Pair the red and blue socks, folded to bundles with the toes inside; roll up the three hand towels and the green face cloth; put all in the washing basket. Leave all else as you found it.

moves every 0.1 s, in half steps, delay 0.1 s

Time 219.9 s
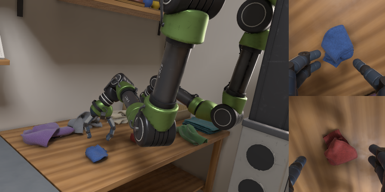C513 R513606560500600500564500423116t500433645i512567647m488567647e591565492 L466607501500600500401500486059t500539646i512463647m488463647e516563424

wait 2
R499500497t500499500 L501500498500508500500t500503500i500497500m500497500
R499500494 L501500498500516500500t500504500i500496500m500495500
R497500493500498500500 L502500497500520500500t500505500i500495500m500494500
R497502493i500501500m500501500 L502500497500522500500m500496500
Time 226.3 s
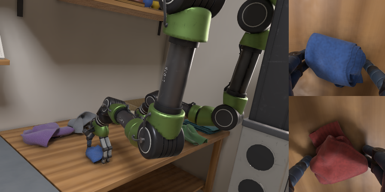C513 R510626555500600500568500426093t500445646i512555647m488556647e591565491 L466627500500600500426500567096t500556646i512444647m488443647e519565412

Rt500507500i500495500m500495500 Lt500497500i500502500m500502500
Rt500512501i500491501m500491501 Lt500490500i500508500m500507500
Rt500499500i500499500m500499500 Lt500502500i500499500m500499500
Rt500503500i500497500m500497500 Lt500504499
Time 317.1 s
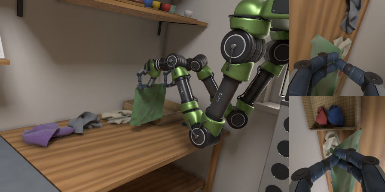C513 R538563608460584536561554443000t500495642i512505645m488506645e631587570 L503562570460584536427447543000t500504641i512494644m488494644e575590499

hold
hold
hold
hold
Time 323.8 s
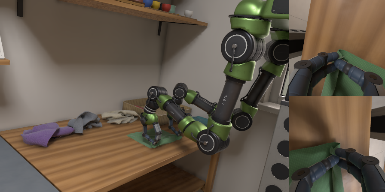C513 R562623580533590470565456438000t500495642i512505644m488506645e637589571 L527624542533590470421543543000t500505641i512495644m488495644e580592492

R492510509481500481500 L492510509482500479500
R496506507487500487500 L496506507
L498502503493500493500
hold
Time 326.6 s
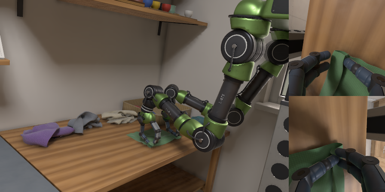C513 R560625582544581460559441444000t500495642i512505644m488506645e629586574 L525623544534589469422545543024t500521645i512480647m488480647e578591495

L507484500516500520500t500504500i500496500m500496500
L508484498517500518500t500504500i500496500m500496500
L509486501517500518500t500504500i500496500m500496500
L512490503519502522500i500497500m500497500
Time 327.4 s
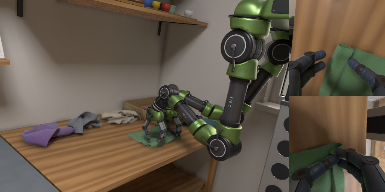C513 R560625582544581460559441444000t500495642i512505644m488506645e629586574 L528619545509599492415512551042t500530645i512471647m488471647e590593482

L522498510526504526500t500503500i500498500m500498500
L524500511526504526500t500502500i500498500m500498500
L522500510523504524500
L517498506517502518500
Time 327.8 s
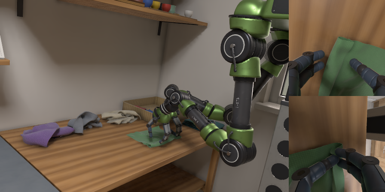C513 R560625582544581460559441444000t500495642i512505644m488506645e629586574 L531619547493600506416490553047t500533645i512469647m488469647e599591470

hold
hold
hold
hold
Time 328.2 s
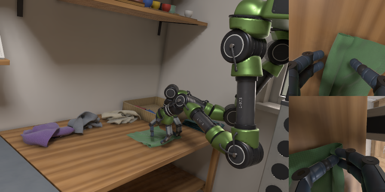C513 R560625582544581460559441444000t500495642i512505644m488506645e629586574 L532619548487598512417483552047t500533645i512468647m488468647e602589464

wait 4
L503498499
hold
hold
R503498499502500501500t500515492i500487494m500485493
R503498499503500502500t500506498i500495498m500493497
R500496500504500505500t500495502i500504501m500503500
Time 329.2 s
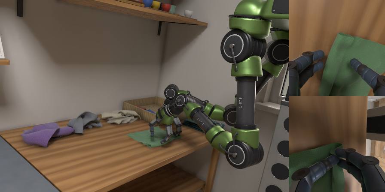C513 R560625582544581461559441444000t500495642i512505644m488506645e629586574 L533619548487598512417483552047t500533645i512468647m488468647e602589464

R500496500504500505500t500489503i500509502m500508501
R500494500504500505500t500487504i500511502m500510502
R503494499504500505500i500508501m500507501
R503494499t500495501i500506501m500505501
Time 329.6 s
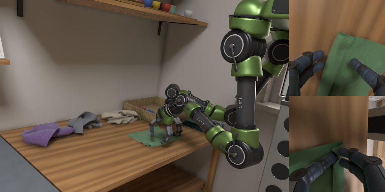C513 R560625582541583463560444443008t500487645i512512646m488512646e630586573 L533619548487598512417483552047t500533645i512468647m488468647e602589464

R503494499504500505500t500497500i500504500m500504500
R501492498508500510500t500497499i500504500m500504500
R501488498513500513500t500497500
R502486497515500517500t500496500i500504500m500504500
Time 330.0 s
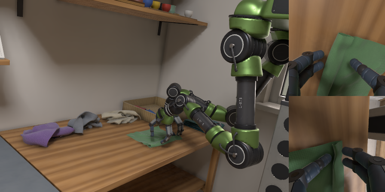C513 R560624582539585465562448441020t500481646i512518647m488518647e631587573 L533619548487598512417483552047t500533645i512468647m488468647e602589464

R505484496517500518500t500496500m500504500
R505484496517500518500t500496500i500504500m500505500
R505484496517500518500t500497500i500503500
R503484495517500518500t500496500i500504500m500504500
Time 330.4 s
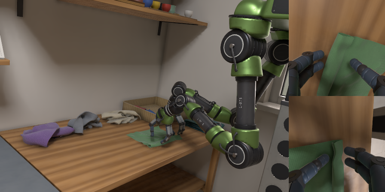C513 R560622582529592474567460437029t500476646i512522647m488522647e636589571 L533619548487598512417483552047t500533645i512468647m488468647e602589464

R502486494516500520500i500504500m500503500
R503490492518500521500t500497500i500504500m500504500
R502494489521500523500t500497500i500503500
R503496488524500525500t500497500i500503500m500503500
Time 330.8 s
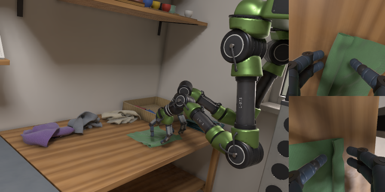C513 R560620582520596482570473434036t500473646i512526647m488526647e642590568 L533619548487598512417483552047t500533645i512468647m488468647e602589464

R502498485523500527500t500497500i500503500m500503500
R502498485523500527500
R502498485523500527500t500497500i500503500m500503500
R501498487525498528500
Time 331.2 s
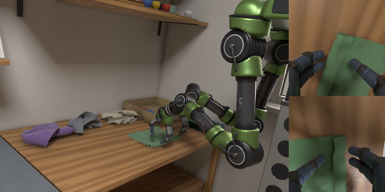C513 R560619580505600495572493431043t500470646i512529647m488529647e652592566 L533619548487598512417483552047t500533645i512468647m488468647e602589464

R501500487523498527500
R500500488516498520500
R502498494508500510500
hold
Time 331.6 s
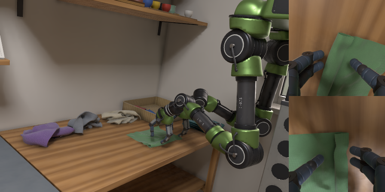C513 R559619578490599509572514432047t500467646i512532647m488531647e660593566 L533619548487598512417483552047t500533645i512468647m488468647e602589464

hold
hold
R500504496498500496500t500502500i500498500m500498500 L503502499495500497500t500498500i500502500m500502500
R502506494493500493500t500507499i500494499m500494499 L503504499493500493500t500493499i500506499m500506499
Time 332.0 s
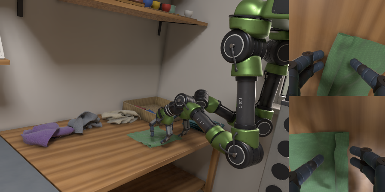C513 R559619577487599511572517433047t500467646i512532647m488532647e661593566 L533619548487598512417483552047t500533645i512468647m488468647e602589464

R501508491492500490500t500502500i500498500m500498500 L503506499492502490500t500495500i500505500m500505500
R501508491490500489500t500510498i500492499m500492499 L503508499490502489500t500496499
R501510491490500489500t500503500i500497500m500497500 L504508500490502489500t500489497i500509498m500509498
R501508491490500489500t500504500i500495500m500495500 L504508500490502489500t500496500i500505500m500505500
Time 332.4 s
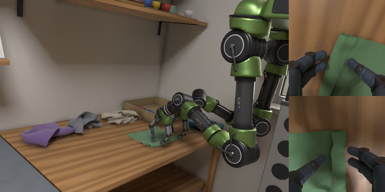C513 R559620576492599507573511432038t500472645i512528646m488528646e658592565 L533620548492599507416489554037t500528645i512473646m488473646e601590467

R501510491490500489500t500503501i500496500m500496500 L504508500490500489500t500498501i500504500m500504500
R501510491490500489500i500496500m500496500 L503510499489500491500i500499501m500499501
R502512494t500503499 L503512499t500495499i500504499m500504499
R500514496t500509497i500493498m500493498 L503514499t500498500i500502500m500502500
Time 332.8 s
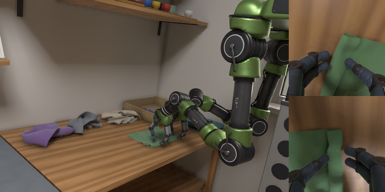C513 R559623574500600501573501432027t500478645i512522646m488521646e655592565 L533622548499600501416499554028t500523645i512478646m488478646e598591471

R502516497t500502500i500499500m500499500 L504516498t500497499i500503499m500503499
R502516497t500505499i500496499m500496499 L504516498t500492497i500507498m500507498
Rt500498501i500501501m500501501 L503510499t500499500i500501500m500501500
Rt500504499i500496499m500497499 Lt500495499i500504500m500504500
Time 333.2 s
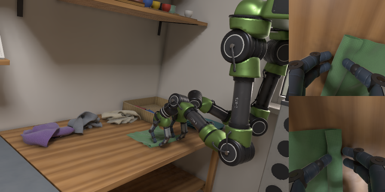C513 R559625574500600500573500432019t500482644i512519646m488518646e655592565 L534625548499600500416500555020t500519644i512482645m488482645e598591471

Rt500497501i500501501m500502501 Lt500503502i500498501m500498501
Rm500501501 Lt500504502i500498501m500498501
Lm500497501
Rt500498501 Li500498501
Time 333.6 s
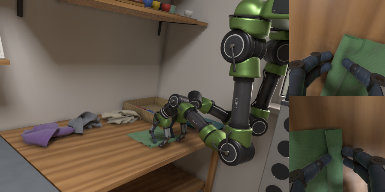C513 R559626574500600500573500432020t500481645i512518646m488519646e655592565 L534626548499600500416500555020t500519645i512482646m488482646e598591471

L503500499
R503500499
R503502499 L503502499
R503504499 L501504498
R503506499 L501506498
R502506501t500501500 L501506498
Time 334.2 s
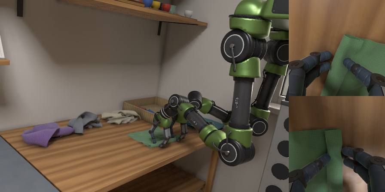C513 R559626574500600500573500432022t500480646i512519646m488519647e655592565 L534626548499600500416500555022t500520645i512481647m488481646e598591471

R500506500t500504499i500497499m500497499 L502506501t500496499i500503499m500502499
R499508502t500508497i500494498m500494498 L500506500t500497500i500503500m500503500
Rt500514494i500489496m500489496 L499506502t500496499i500503499m500503499
R500504500t500519491i500485494m500485494 Lt500490497i500508498m500507498
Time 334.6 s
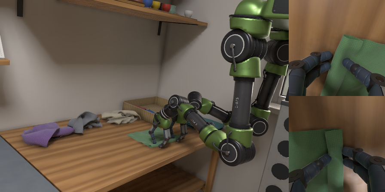C513 R559627574500600500573500432019t500481645i512517646m488518646e655592565 L534627548499600500416499555020t500519645i512482646m488482646e598591471

R499502502t500519491i500484494m500484494 L500504500t500499500i500501500m500501500
Rt500515493m500487495 L500504500t500494498i500505499m500505499
R499502502t500513494i500490496m500487495 L499502502t500487494i500511496m500512496
R499504502t500513494i500489496 L497504501t500480490i500517493m500518493
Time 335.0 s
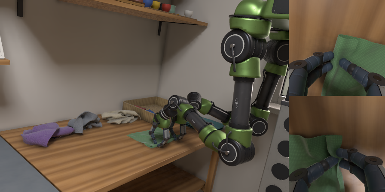C513 R559628574500600500573500432000t500494640i512507642m488509643e655592565 L533627548499600500416499555009t500513643i512487645m488486645e598591471

R498504503m500486495 Li500515493
Rt500514493 L497500501t500487494i500513495m500512495
R500504504i500489495 L499502502m500512495
Ri500488495m500486494 L498502503t500487493
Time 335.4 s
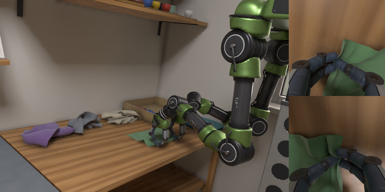C513 R558627575500600500573500432000t500494641i512506643m488509644e655592565 L533628549499600500416500555000t500505640i512493643m488493643e598591471

R501506503t500515492m500485494 L499504502t500486493i500513494m500513495
hold
hold
Li500514494m500514494
Lt500485492
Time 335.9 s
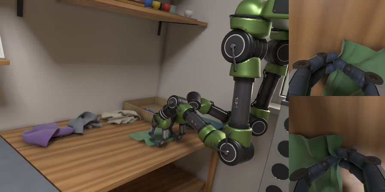C513 R558627575500600500573500432000t500494641i512506643m488509644e654592565 L533627549499600500416499555000t500505641i512494644m488493644e597591472

hold
L500506500
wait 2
R496492507492500490500 L494492506492498490500
R490480512485500483500 L487480509484496480500
R484474518478500474500t500516492 L481474514477496473500
R481474519475500472500i500488494m500485493 L480474516473496471500i500514493
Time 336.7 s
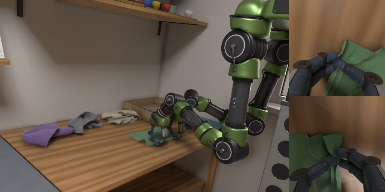C513 R557626576504600496573494432000t500494641i512506643m488508644e651592566 L532626550504600496416505554000t500505641i512494644m488493644e594592476

R482482517474500469500 L481480519472498470500
R484488518473500471500i500487494 L481486519472496470500
R485494516475500472500 L482494517473496471500
R485500516476500475500 L483500515476496475500
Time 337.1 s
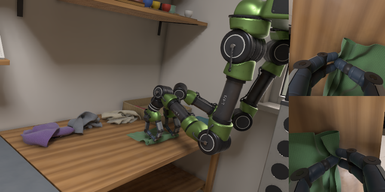C513 R554623579523595479569469435000t500495641i512506644m488508644e637589568 L528623553524595479418531548000t500505641i512494644m488493644e583592491

R485504516477500476500t500516492 L483506515477498476500
R486510515479500477500 L484508514478498479500
R486512515484500480500m500486494 L485512512481498481500
R490516512486500484500t500516491i500486493m500485493 L486514510485500486500
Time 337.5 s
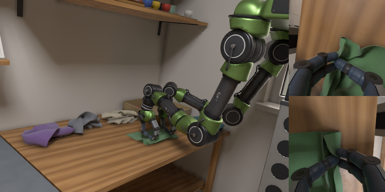C513 R552624581536588468564452440000t500495641i512506644m488507644e626585572 L526624555536588468423547542000t500505641i512494644m488493644e573590502

R495512508 L491510506492500490500
Li500514493
hold
R503500499
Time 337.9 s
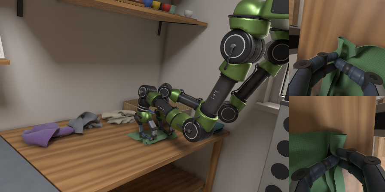C513 R550626582542583462560444443000t500495641i512506644m488507644e621582575 L524626556543582462427556539000t500505641i512494644m488493644e569588507

hold
hold
R502498501t500512494i500489495m500488495 L500498500501500503500t500488494i500511495m500511495
R502496501502500501500t500510495i500491496m500490496 L500496500502500504500t500490495i500509496m500510496
R502494501503500502500t500506498i500494498m500493498 L500494500501500506500t500494498i500506498m500506498
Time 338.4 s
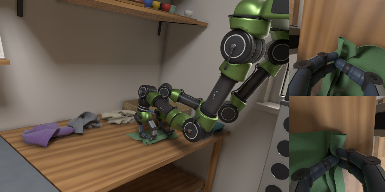C513 R550625582542583462560444443000t500495642i512506644m488507644e621582575 L524626556542582462426556539000t500505641i512494644m488493644e569588507

R502494501t500496502i500502501m500501501 L500494500501500506500t500504502i500497501m500498501
R502494501503502502500t500490504i500508502m500507502 L502494501502500504500t500510504i500492502m500493502
R499494502t500489503i500509502m500508502 L502494501502500504500t500512504i500490502m500491502
R499494502502500504500t500489502i500509501m500509501 L502494501502500504500t500511502i500491501m500491501
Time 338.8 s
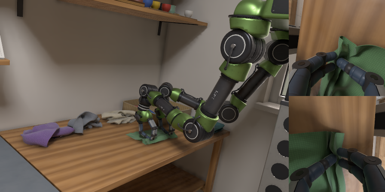C513 R550625583541584464561445442004t500489644i512510646m488511646e621582575 L524625557540584463425553539004t500511644i512490646m488489646e569588506

R500492500504500505500t500495501i500505501m500505501 L500492500504500505500t500506501m500495501
R503486499510500511500t500495500i500505500m500505500 L502486501510500511500t500505500i500495500m500495500
R504482498515500517500t500496500i500504500m500504500 L503482499517502518500t500504500i500496500m500496500
R505480496521500523500t500495500i500506500m500505500 L504478498521502523500t500505500i500495500m500495500
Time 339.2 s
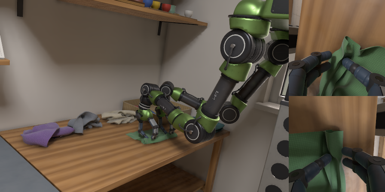C513 R549623583537587467563450440020t500481646i512518647m488518647e622583574 L523623557537587467423548541021t500519645i512482646m488482647e570588505

R505480496522500526500i500504500 L505478496524502525500i500496500m500496500
R505478496523500527500t500495500i500505500m500505500 L505478496523502527500t500505500i500495500m500495500
R505480496523500527500 L505482496523502527500i500496500m500496500
R506486494524500525500i500503500m500503500 L507486497523502524500
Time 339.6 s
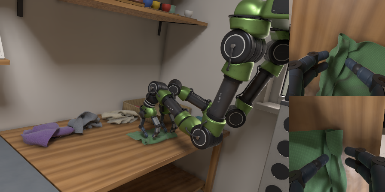C513 R549620583523595479569469435031t500475646i512523646m488523647e629586571 L523620557522595479417530548031t500525645i512477646m488477647e576591498

R508490495523500524500t500498500i500502500m500502500 L508490495523504524500t500502500i500498500m500498500
R509494494523500524500 L510494492523504524500t500501500
R510494492523500524500i500501500m500502500 L511496490523504524500t500501500i500499500m500499500
R510496492522500526500i500501500m500501500 L510496492523504524500
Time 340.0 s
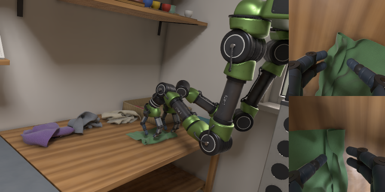C513 R550618582509599492572488432035t500473646i512525647m488525647e638589568 L524619556508599492416511552036t500527645i512474646m488474647e584592490

R510496492521500523500 L510496492521504523500
R508498495514500516500 L508498495515502517500
hold
hold
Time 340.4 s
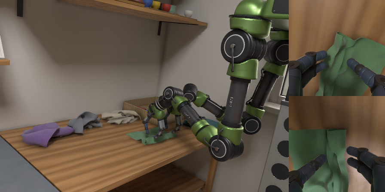C513 R551618581497600503572505431036t500473646i512526647m488526647e647591566 L525618555496600503416495554036t500527645i512474647m488474647e591592480

hold
hold
hold
hold
hold
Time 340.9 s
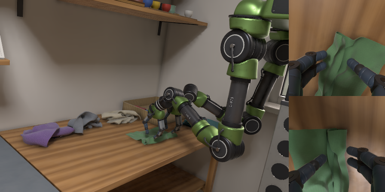C513 R551618582496600503572505431036t500473646i512526647m488526647e647591566 L525618556495600504416494554036t500527645i512474647m488474647e592592479

R502500497
hold
hold
hold
R506510499t500501500i500499500m500499500 L506508494t500499500i500501500m500501500
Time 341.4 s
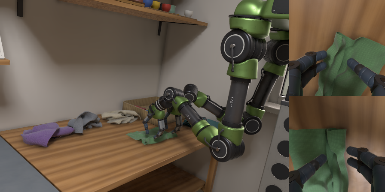C513 R551618581496600503572505431036t500473646i512526647m488526647e647591566 L525618556495600504416494554036t500527645i512474647m488474647e592592479

R507520500 L510518492t500499500i500501500
R508528498502498501500t500505499i500497499m500496499 L512526489499502497500t500496499i500503499m500503499
R508528498t500501500i500499500m500499500 L514526490t500499500i500500501m500501500
R507526497 L510524492t500497499i500502499m500503499
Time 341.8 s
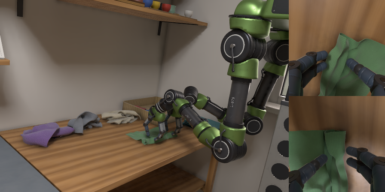C513 R552621581496600504573505431034t500474646i512525646m488525647e649592566 L526621555496600504416494554034t500526645i512475646m488475647e593592478

R504522498 L506522494t500501500i500500501m500500501
R503520499 L503520499
R502516501 L501518498t500501501
R502512501
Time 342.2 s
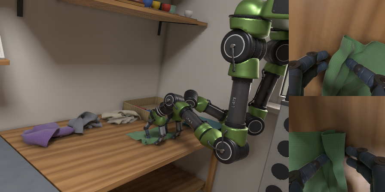C513 R552626581496600504573506432033t500475646i512525647m488525647e651592566 L527625553497600503417495555033t500525645i512475647m488476647e595592476

Rt500501500m500499500 L500504500t500498500i500502499m500502499
R500502500t500504499i500497499m500497499 Lt500497499i500504499m500504499
R499502502t500508498i500494499m500494499 L499502502t500494498i500507498m500507498
R496502502t500514495i500489497m500489497 L498500503t500489496i500510497m500510497
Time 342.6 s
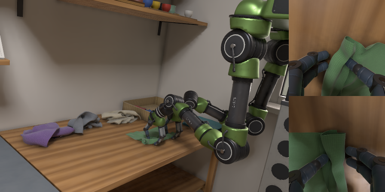C513 R552626581496600504573506432030t500477645i512524646m488524646e651592566 L527626554496600503417495555029t500524645i512478646m488478646e595592476

R498500503t500514495i500489497m500488497 L498500503t500487496i500511497m500511497
R498498503t500518492i500485495m500484495 L498498503t500502501i500498501m500498501
R498498503t500514494i500487496m500487496 L498498503t500497500i500503500m500503500
R498498503t500509497 L498498503t500489496i500510497m500510497
